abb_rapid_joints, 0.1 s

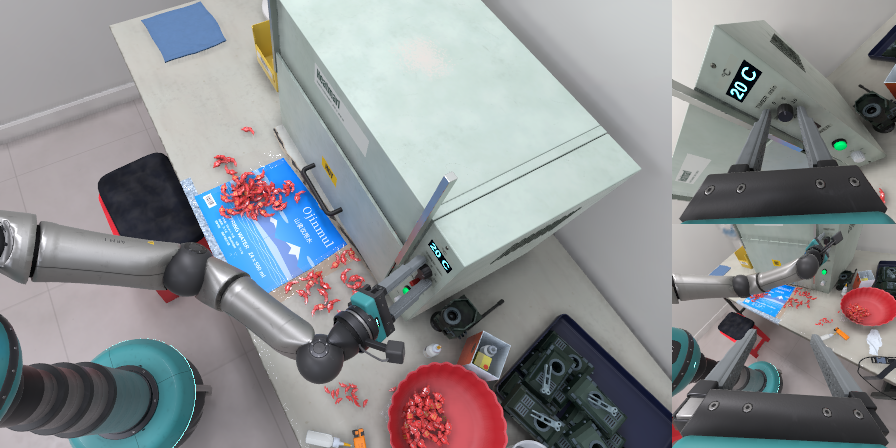R joints 69 47 -35 98 -63 90 -15, 402 -86 1162, -1 80 -60, 93 -21 -29, 80. L joints 51 22 -34 68 143 81 26, 628 379 1035, 55 82 -17, 50 -48 -72, 38. Torso joints 241. Camera 507 121 1699, -6 41 -91, 96 28 6
T_ROB_R: MoveAbsJ [69.2,46.9,-34.8,97.7,-63.1,90.1,-15.2], vmax, fine, tool0;
T_ROB_R: g_MoveTo 80.0;
T_ROB_L: MoveAbsJ [50.8,21.7,-34.4,68.4,143.5,80.8,25.8], vmax, fine, tool0;
T_ROB_L: g_MoveTo 38.1;
Set_torso [240.5];

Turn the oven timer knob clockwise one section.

T_ROB_L: MoveAbsJ [50.3,21.3,-34.2,70.5,143.5,82.6,24.7], vmax, fine, tool0;
T_ROB_L: g_MoveTo 78.1;
